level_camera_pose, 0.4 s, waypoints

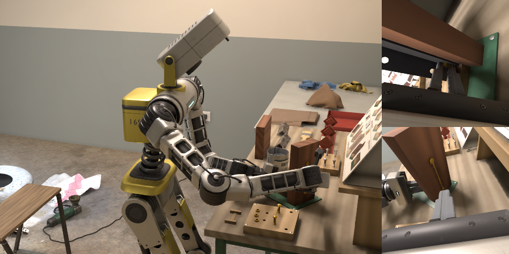R 402 704 1440, 24 47 85, 96 0 -27, 0. L 372 795 1581, 95 30 -6, -30 93 -23, 12. Base. Camera 1667, 0 33 94, 100 0 0
R601676610524547585596500473000 L593699645595530494470593477012 B500500500

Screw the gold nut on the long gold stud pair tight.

L593698645592539492461588472027
